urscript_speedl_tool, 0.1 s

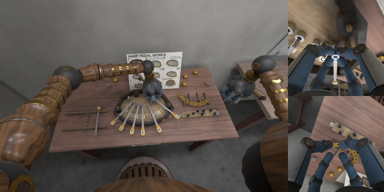R 533 712 430, 0 100 0, -97 0 23, 28, tips 0 -24 179, 24 0 179, 0 24 179, -24 0 179. L 74 842 500, 20 96 -18, -2 19 98, 14, tips 0 15 177, 17 -1 177, 1 -19 179, -17 -1 178. Base. Head -4 58. Camera 934, 0 85 53, 100 0 0

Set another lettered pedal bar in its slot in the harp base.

speedl(in_tool([0.000, 0.000, 0.000, 0.00, 0.00, 0.00]), a=5) # right
rq_move(217) # right
set_thumb([0.000, 0.000, 0.000]) # right
set_index([0.000, 0.000, 0.000]) # right
set_middle([0.000, 0.000, 0.000]) # right
set_ring([0.000, 0.000, 0.000]) # right
speedl(in_tool([0.015, 0.006, 0.057, -0.27, 0.26, 0.00]), a=5) # left
rq_move(255) # left
set_thumb([0.000, 0.000, 0.000]) # left
set_index([0.000, 0.000, 0.000]) # left
set_middle([0.000, 0.000, 0.000]) # left
set_ring([0.000, 0.000, 0.000]) # left
set_base([0.000, 0.000, 0.00])
set_head([0.00, 0.00])
